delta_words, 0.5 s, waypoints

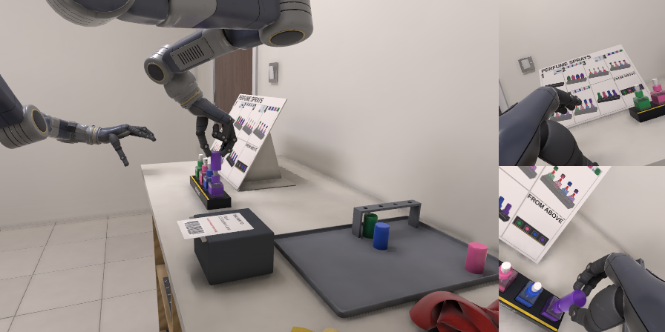R -83 168 839, 1 100 2, 93 -2 36, 19, tips 15 30 124, 23 64 125, 6 64 125, -10 43 56, -22 42 51. L -363 221 1110, 73 66 -15, -67 66 -33, 96, tips 15 12 123, 21 -106 124, 4 -106 125, -13 -107 122, -28 -104 102. Base. Camera 1149, 0 24 97, 100 -1 0

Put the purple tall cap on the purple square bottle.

R left 1 down 22 tipaway 1 tipright 1 close 15t501516495i499492498m500493497r500500500l501500500 L right 0 B500500500
